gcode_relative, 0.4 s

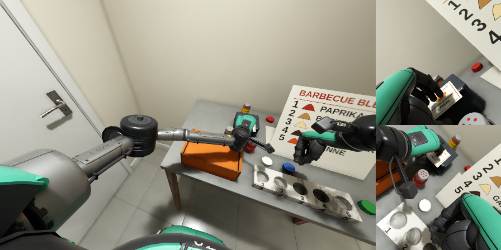R 388 -270 173, -23 0 -97, 97 9 -23, 0, tips 14 42 123, 21 51 126, 4 51 125, -13 51 122, -28 53 109. L 600 -156 84, 55 -17 -82, -78 25 -58, 37, tips 15 -20 125, 21 -72 125, 4 -73 125, -12 -72 122, -27 -75 109. Base. Head 14 41. Camera 102 20 532, 70 18 -69, 24 -97 -1

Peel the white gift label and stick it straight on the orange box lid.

T2 G91 G1 X5.6 Y-1.2 Z-1.5 A0.0 B0.0 C0.0 S33.9
T2 M100 (thumb) 0.1 -2.7 -0.4
T2 M100 (index) -0.1 1.6 -0.1
T2 M100 (middle) 0.0 4.4 -1.5
